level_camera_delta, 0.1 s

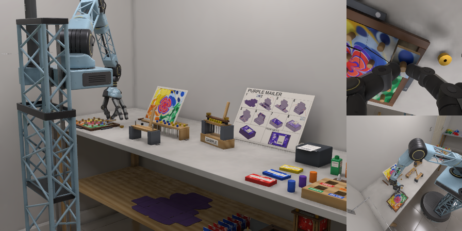R -383 514 2657, -5 99 -12, 88 -1 -47, 6, tips 0 -18 175, 30 94 177, 0 12 178, -30 98 176. Camera 583, 0 19 98, 100 0 0

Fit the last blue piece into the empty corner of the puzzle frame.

R500516500501501500494t500507497i500500500m500489495r500500500
